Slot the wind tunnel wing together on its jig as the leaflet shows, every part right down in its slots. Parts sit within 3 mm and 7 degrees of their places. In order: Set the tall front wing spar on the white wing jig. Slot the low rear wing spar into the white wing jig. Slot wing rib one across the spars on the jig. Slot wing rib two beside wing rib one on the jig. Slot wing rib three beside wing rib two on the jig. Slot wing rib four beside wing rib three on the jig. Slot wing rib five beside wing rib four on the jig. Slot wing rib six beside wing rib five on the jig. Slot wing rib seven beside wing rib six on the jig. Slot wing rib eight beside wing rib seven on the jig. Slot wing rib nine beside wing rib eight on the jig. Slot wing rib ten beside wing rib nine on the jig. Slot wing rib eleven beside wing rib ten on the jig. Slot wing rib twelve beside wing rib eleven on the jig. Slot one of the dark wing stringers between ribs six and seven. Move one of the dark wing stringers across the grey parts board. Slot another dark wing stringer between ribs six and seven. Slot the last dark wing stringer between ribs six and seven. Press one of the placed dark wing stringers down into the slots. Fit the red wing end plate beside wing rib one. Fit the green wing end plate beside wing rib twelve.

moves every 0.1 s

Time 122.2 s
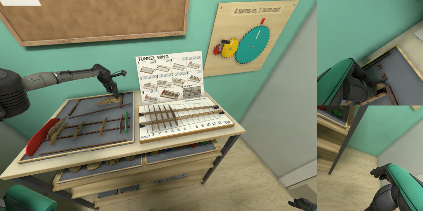C539 R621647255500600500525500597096t515488623i521606624m504606625r487607622l472604602e617539171 L424602396502599489528489405000t515462626i517449625m506457570r490460562l479461556e407532298 E515530

L500473500m500500497r500500497l500500498
L499466499
L500462499i501506498m500500497l501499498
L500465499t502487496m500499498r500499498
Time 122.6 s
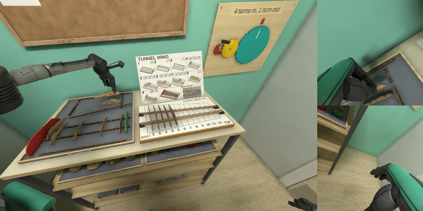C539 R621647255500600500525500597096t515488623i521606624m504606625r487607622l472604602e617539171 L424589396502599489528489405000t515462626i517449625m506457567r490460559l479460554e406528296 E515530

L500472500
L500480500m500499499r500499499l500499499
L500490500
L500496500
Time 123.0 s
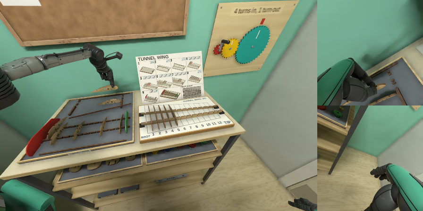C539 R621647255500600500525500597096t515488623i521606624m504606625r487607622l472604602e617539171 L424580396502599489528489405000t515462626i517449625m506455565r490459558l479459552e406526296 E515530

Li501505498r500499499
hold
L501498499
L505492495500502500500e499492497
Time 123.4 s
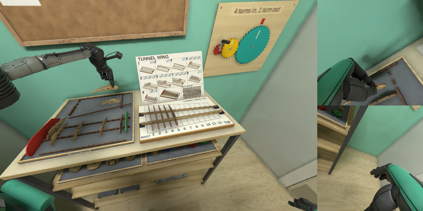C539 R621647255500600500525500597096t515488623i521606624m504606625r487607622l472604602e617539171 L424580396502599489528489405000t515462626i517448626m506455565r490458557l479459552e406526296 E515530

L512486490500505500500e495491494
L524488481500511500500e488495489
L534495472500516499500e483500487
L540498468501519498500e482500485
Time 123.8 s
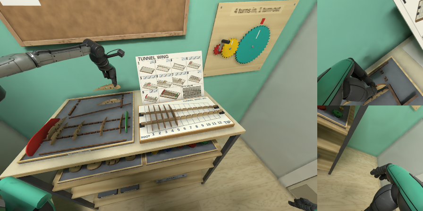C539 R621647255500600500525500597096t515488623i521606624m504606625r487607622l472604602e617539171 L433576389501599489515490402000t515462626i517448626m506455565r490458557l479459552e402524292 E515530

L542500466501520498500e485502488
L543501465500520498500e488503490
L544500466500520498500e491502492
L544500467500520498500e495500495
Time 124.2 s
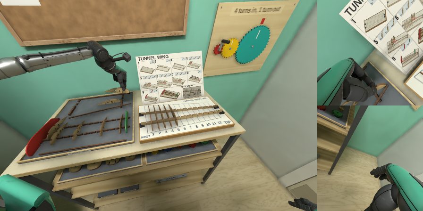C539 R621647255500600500525500597096t515488623i521606624m504606625r487607622l472604602e617539171 L451576375500600491487491401000t515462626i517448626m506455565r490458557l479459552e397524287 E515530

L544501468500521498500e498500498
L545500470500521498500e502500502
L545500472500520498500e505497504
L546500474499520498500
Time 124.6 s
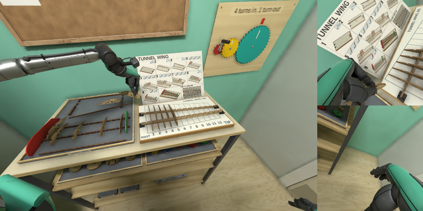C539 R621647255500600500525500597096t515488623i521606624m504606625r487607622l472604602e617539171 L470576363500600492459493409000t515462626i517448626m506455565r490458557l479459552e397524288 E515530

L546500475499520497500
L546501477499520497500
L545500479500520498500
L546500481500520498500e521497515
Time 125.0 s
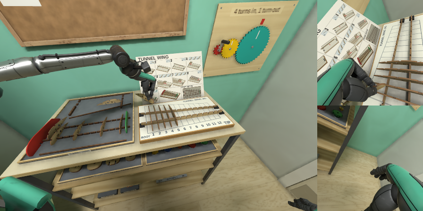C539 R621647255500600500525500597096t515488623i521606624m504606625r487607622l472604602e618540171 L489576354500600491434494425000t515462626i517448626m506455565r490458557l479459552e403523292 E515530

L547500482499520497500e525495516
L547500483499520497500
L547499483499520498500
L547501483499520498500
